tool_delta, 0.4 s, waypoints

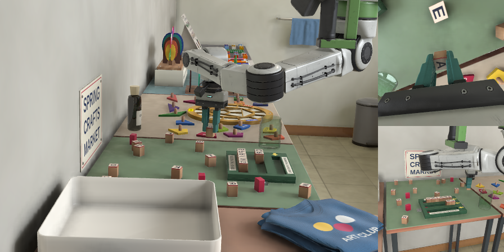R 84 447 1824, -1 100 0, -94 -1 33, 24. Base. Camera 508, 1 24 97, 100 -3 0

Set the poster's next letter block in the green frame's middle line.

R591391474501500482476 B500500500
